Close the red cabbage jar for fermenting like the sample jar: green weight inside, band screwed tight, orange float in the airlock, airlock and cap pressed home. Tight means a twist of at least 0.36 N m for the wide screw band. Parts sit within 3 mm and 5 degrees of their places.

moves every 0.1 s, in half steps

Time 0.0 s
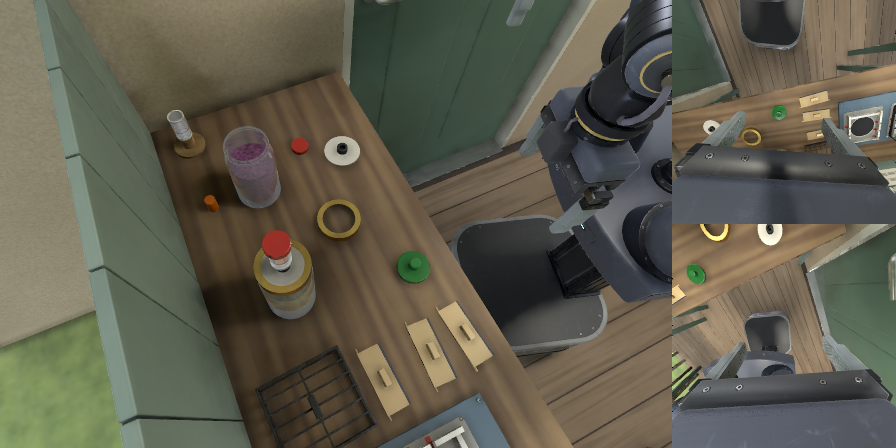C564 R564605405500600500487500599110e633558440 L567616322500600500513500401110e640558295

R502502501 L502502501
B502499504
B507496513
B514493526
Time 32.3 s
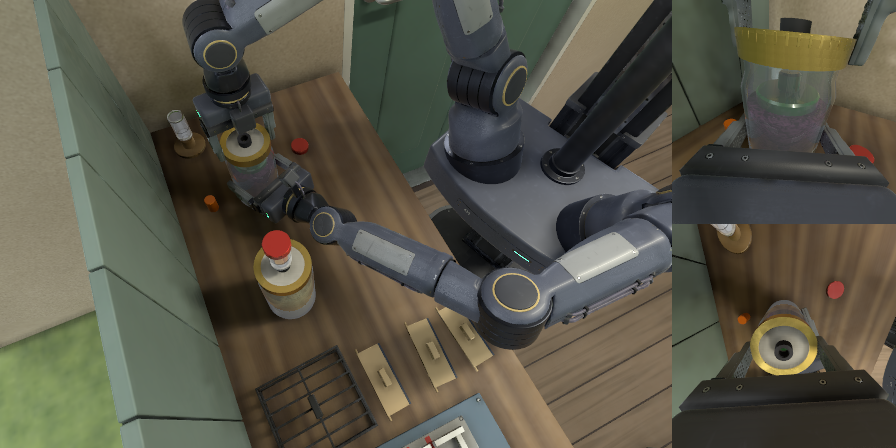C564 R458651365500600500591500541087e526564391 L454674368426519564565500576091e561642288

R502502501500618500500
R502502501500614500500
R502502501500610500500
R502502501500602500500
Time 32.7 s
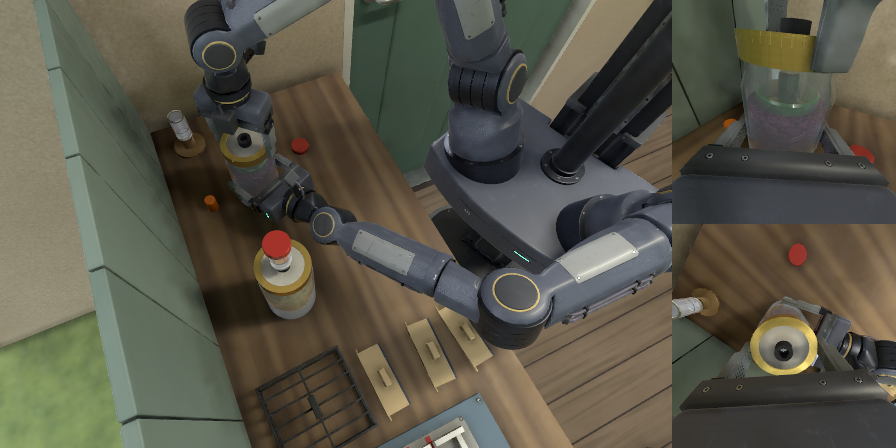C564 R458652365500600500591500459087e527563387 L454674368426519564565500576091e561642288

R502502501500582500500e501500490
R502502501500558500500
R502502501500530500500
hold
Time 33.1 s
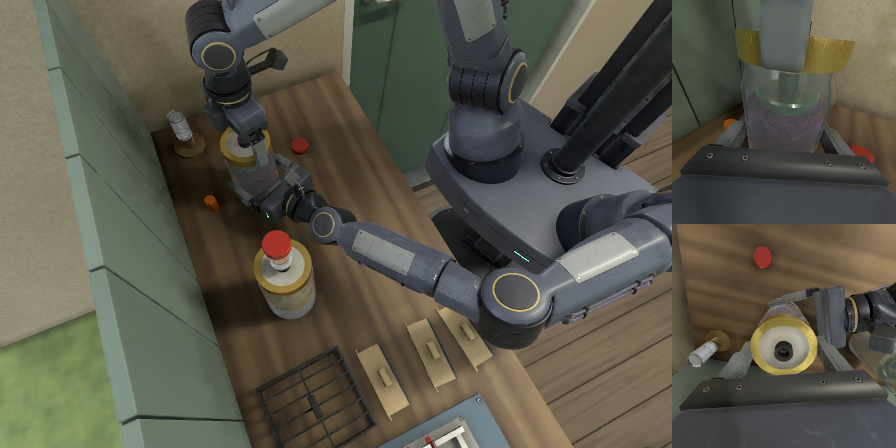C564 R458652365500600500564500423087e527563385 L454674368426519564565500576091e561642288

hold
R502502501500500500515
hold
hold
hold
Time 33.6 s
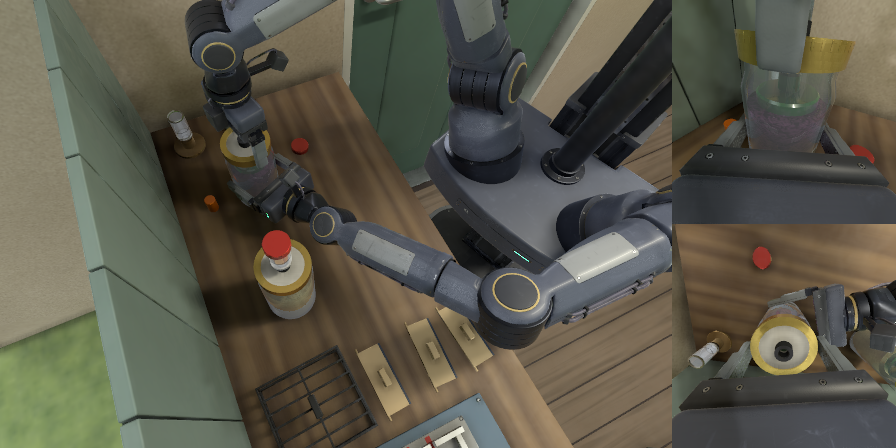C564 R457652365500600500564500423091e527563385 L454674368426519564565500576091e561642288

hold
hold
R504500501500496500500
R504500501500484500500
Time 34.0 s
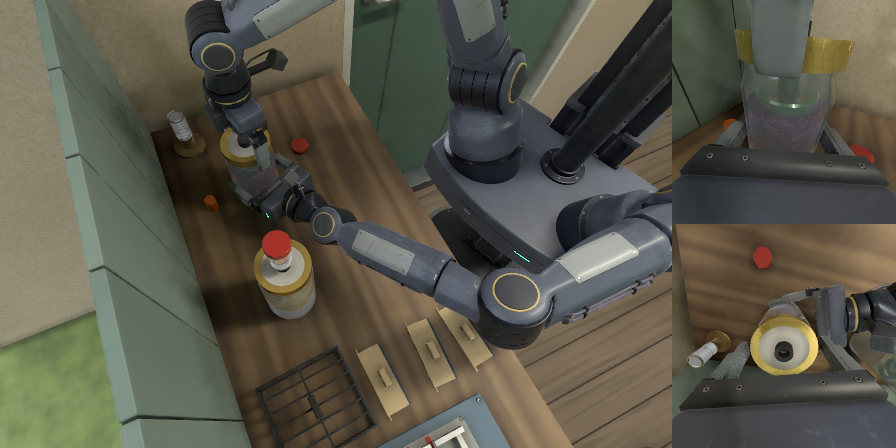C564 R458652365500600500566500424102e527563385 L454674368426519564565500576091e561642288

R502500501500470500500
R502500499500444500500
R502500499500418500500
R504500501500404500500
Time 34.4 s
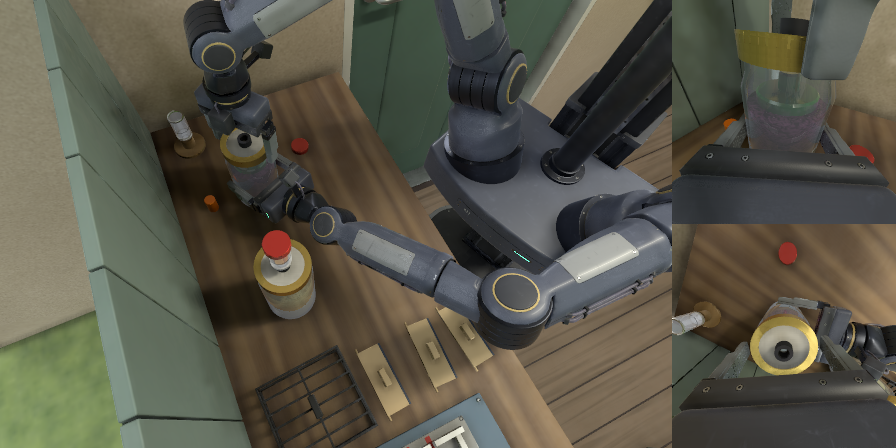C564 R457652365500600500593500463102e527563387 L454674368426519564565500576091e561642288

R502500501500398500500
R502500501500398500500
R502500501500398500500
R504500501500398500500
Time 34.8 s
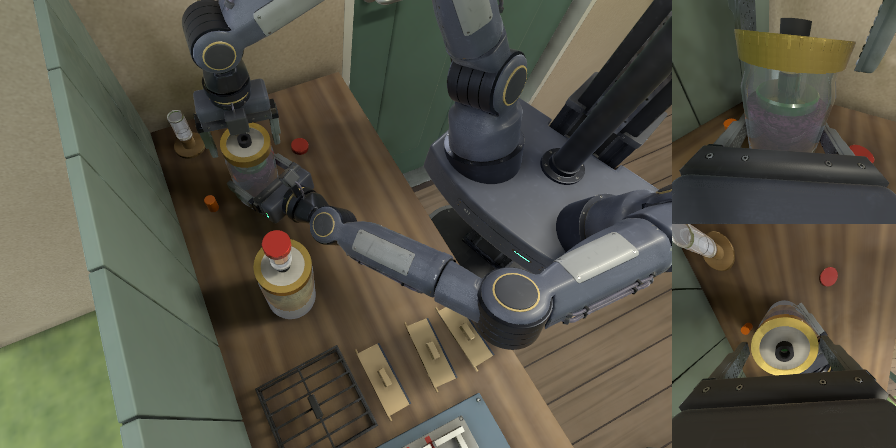C564 R457652365500600500593500536102e525564391 L454674368426519564565500576091e561642288

R504502501500394500500
R504502501500396500500
R502500501500398500500
R502500499500400500500
